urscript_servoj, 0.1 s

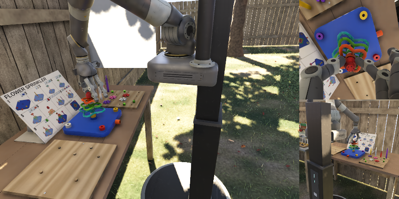R joints -58 57 -61 115 50 62 141, 536 85 178, 0 -1 -100, -95 31 0, 22, tips 0 -21 174, 30 99 175, 0 24 178, -30 98 175. Torso joints 917. Base. Camera -104 833 559, 32 -84 -43, -94 -33 -5
servoj([-1.0205, 1.0010, -1.0631, 2.0137, 0.8766, 1.0772, 2.4628])
rq_move(218)
set_thumb([0.000, -0.021, 0.174])
set_index([0.030, 0.099, 0.175])
set_middle([0.000, 0.024, 0.178])
set_ring([-0.030, 0.098, 0.175])
set_torso([0.917])
set_base([0.000, 0.000, 0.0000])

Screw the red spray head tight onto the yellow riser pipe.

servoj([-1.0270, 0.9887, -1.0727, 2.0134, 0.8577, 1.0869, 2.4652])
rq_move(210)
set_thumb([0.000, -0.025, 0.174])
set_middle([0.000, 0.026, 0.177])
set_base([0.000, 0.000, 0.0001])
